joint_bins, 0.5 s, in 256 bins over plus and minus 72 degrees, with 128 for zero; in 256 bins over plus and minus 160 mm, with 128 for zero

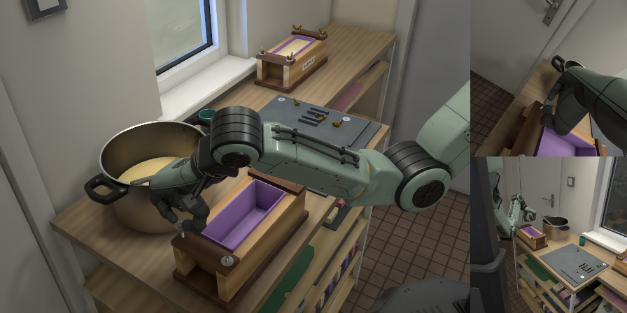R joints -1 35 87 -29 -97 42, 744 -71 136, 0 0 -100, 63 -78 0, 5, tips 22 38 129, 24 71 131, 8 53 81, -14 49 72. Torso joints 582. Base. Camera 757 498 703, -17 -78 -60, -97 24 -4

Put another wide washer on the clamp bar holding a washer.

128 127 128 128 130 128 0 128 128 128 128 128 128 128 128 128 128 128 128 128 128 128 128
